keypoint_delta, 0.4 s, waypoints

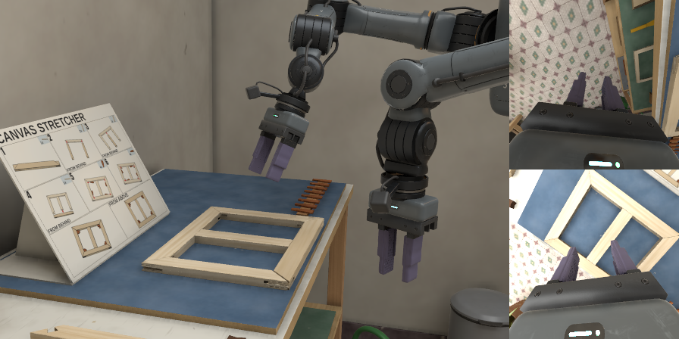R 24 279 1116, -37 90 -20, -48 0 88, 60. L 229 368 842, 0 100 0, -70 0 72, 31. Base. Camera 460, 0 24 97, 100 -1 0

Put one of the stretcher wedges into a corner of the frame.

R499500501503500499501500497 L500500500 B501502463
